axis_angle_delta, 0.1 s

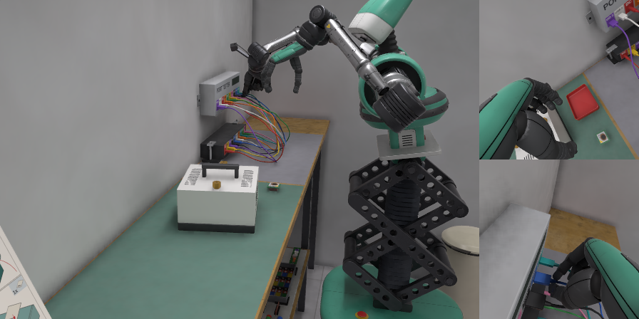R 585 -157 197, 37 -7 -92, -15 -99 1, 0, tips 15 36 124, 16 57 125, 6 44 74, -10 41 66, -22 39 59. L 373 332 308, 0 0 -100, -100 0 0, 61, tips 15 -9 125, 21 -85 126, 4 -85 125, -12 -86 122, -27 -87 110. Base. Camera 185 1730 538, 21 -93 -30, -98 -22 1

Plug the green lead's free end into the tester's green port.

right position: 0.4 0.1 0.1; rotation: 0.00 0.01 -1.00 1.5; gripper: 0.0; thumb: 0.2 1.9 -0.7; index: 0.3 -1.8 -0.7; middle: 0.0 0.0 -0.3; ring: 0.0 0.0 -0.3; little: 0.1 0.0 -0.3
left position: 0.0 0.0 0.0; gripper: 6.1; thumb: 0.0 0.0 0.0; index: 0.0 0.1 0.0; middle: 0.0 0.0 0.0; ring: 0.0 0.0 0.0; little: 0.0 0.0 0.0
base: 0.0 0.0 0.0
